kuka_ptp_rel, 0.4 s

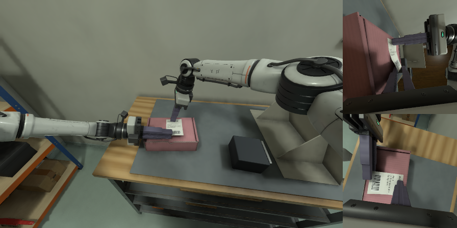R joints 98 6 -113 52 -59 69 130, 588 -10 97, 0 23 -97, 100 0 0, 0. L joints 89 38 -130 88 -147 -42 -48, 488 10 105, 8 -97 -21, 2 -21 98, 16. Torso joints 366. Base. Head 0 42. Camera 153 0 521, 74 0 -67, 0 -100 0

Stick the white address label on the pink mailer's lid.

R: PTP_REL {A1 0.03, A2 0.02, A3 0.00, A4 0.05, A5 0.00, A6 -0.01, A7 0.03}
R: GRIP(0.1)
L: PTP_REL {A1 0.08, A2 6.92, A3 0.46, A4 11.78, A5 0.50, A6 7.20, A7 -5.24}
